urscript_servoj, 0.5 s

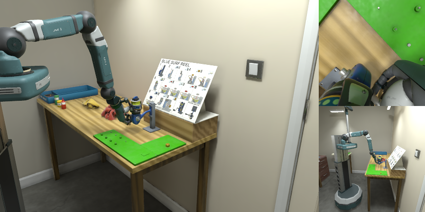R joints -41 71 98 -25 -169, 522 377 895, 79 54 -31, -32 -7 -95, 6, tips 17 32 107, 18 61 107, 7 44 65. Torso joints 852. Base. Camera 419 -990 1391, 17 94 -30, 98 -18 0
servoj([-0.7213, 1.2396, 1.7160, -0.4357, -2.9475])
rq_move(240)
set_thumb([0.017, 0.032, 0.107])
set_index([0.018, 0.061, 0.107])
set_middle([0.007, 0.044, 0.065])
set_torso([0.852])
set_base([0.000, 0.000, 0.0000])

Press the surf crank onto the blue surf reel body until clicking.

servoj([-0.7220, 1.2407, 1.7146, -0.4364, -2.9465])
rq_move(227)
set_thumb([0.017, 0.029, 0.107])
set_index([0.018, 0.065, 0.107])
set_middle([0.007, 0.044, 0.068])
set_base([0.000, 0.000, 0.0002])
